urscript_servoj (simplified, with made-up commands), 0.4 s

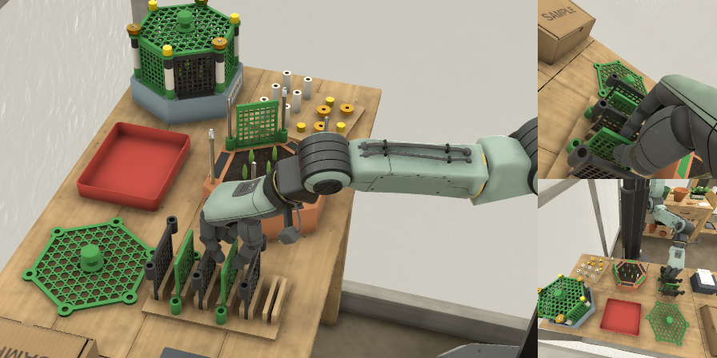R joints 17 6 95 -21 -66 33, 594 -205 105, 4 -4 -100, 68 -73 5, 2, tips 20 40 149, 22 71 150, 8 52 90, -14 48 79. Torso joints 785. Camera 939 583 1038, -35 -66 -67, -90 44 3
servoj([0.2881, 0.1106, 1.6528, -0.3604, -1.1598, 0.5744])
rq_move(250)
set_thumb([0.020, 0.040, 0.149])
set_index([0.022, 0.071, 0.150])
set_middle([0.008, 0.052, 0.090])
set_ring([-0.014, 0.048, 0.079])
set_torso([0.785])

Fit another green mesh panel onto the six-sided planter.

servoj([0.2882, 0.1102, 1.6537, -0.3606, -1.1598, 0.5742])
rq_move(255)
set_thumb([0.019, 0.048, 0.149])
set_index([0.021, 0.066, 0.150])
set_middle([0.007, 0.052, 0.090])
set_ring([-0.014, 0.048, 0.080])
